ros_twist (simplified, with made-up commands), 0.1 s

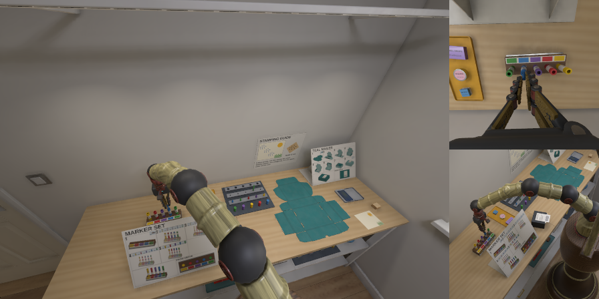R 743 282 145, 0 0 -100, 9 100 0, 7. Base. Camera 63 165 1015, 75 -28 -60, -35 -94 1

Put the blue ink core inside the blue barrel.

twist: {linear: {x: 0.003, y: 0.001, z: -0.047}, angular: {x: 0.00, y: 0.00, z: 0.00}}
gripper: {position: 0.019}
cmd_vel: {linear: {x: 0.000, y: 0.000}, angular: {z: 0.00}}
